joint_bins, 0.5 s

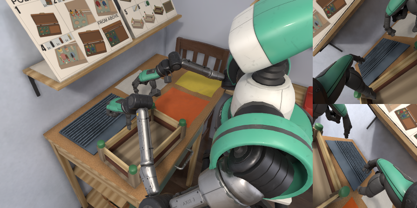R joints 11 43 -8 131 32 -75 19, 472 -223 964, 20 -2 -98, 95 24 18, 49, tips 15 14 124, 24 78 125, 7 78 125, -10 40 66, -22 39 59. L joints 41 18 -47 114 15 -82 29, 497 -23 969, 21 -2 -98, -88 43 -20, 96, tips 15 12 123, 23 -106 124, 6 -106 125, -10 -40 66, -21 -39 60. Torso joints 286. Base. Camera 146 525 1585, 25 -72 -65, -94 -33 0

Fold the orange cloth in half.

125 129 131 129 130 130 128 129 128 128 128 128 128 128 128 128 128 128 128 128 128 128 128 129 127 127 128 126 127 129 255 128 128 128 128 128 128 128 128 128 128 128 128 128 128 128 128 120 116 125
